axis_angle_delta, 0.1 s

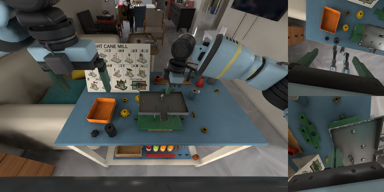R 538 -117 153, -2 9 -100, -100 0 2, 3. L 398 163 308, 0 0 -100, 0 -100 0, 110. Base. Head 0 48. Camera 184 0 510, 67 0 -74, 0 -100 0

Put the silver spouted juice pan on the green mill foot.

right position: 0.0 0.0 -0.4; rotation: 0.54 0.76 -0.37 0.3; gripper: 0.0
left position: 0.0 0.0 0.0
base: 0.0 0.0 0.0
